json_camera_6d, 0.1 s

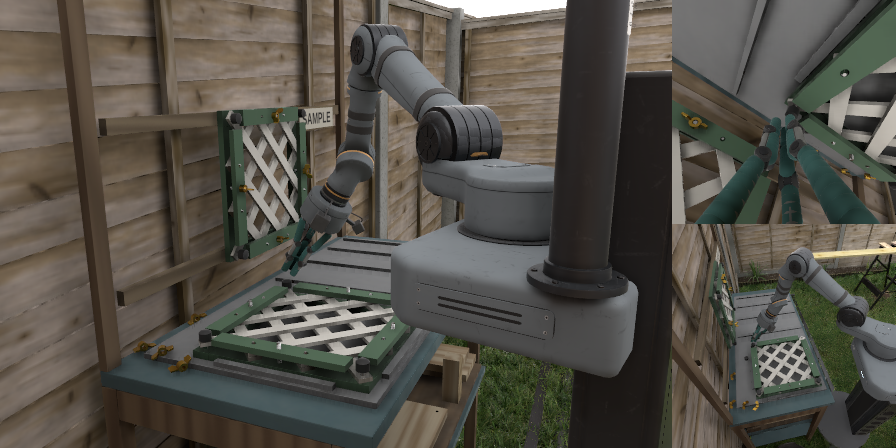R -103 99 1308, -49 78 40, 68 62 -38, 10. Base. Camera 476, -1 -97 -22
{"arm": {"position": [-0.103, 0.099, 1.308], "rotation": [0.547, -0.086, 0.833, 0.682, 0.622, -0.384], "gripper": 0.010}, "base": [0.000, 0.000, 0.000]}

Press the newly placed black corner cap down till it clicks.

{"arm": {"position": [-0.102, 0.100, 1.308], "rotation": [0.667, -0.042, 0.744, 0.610, 0.604, -0.513], "gripper": 0.010}, "base": [0.000, 0.000, 0.000]}
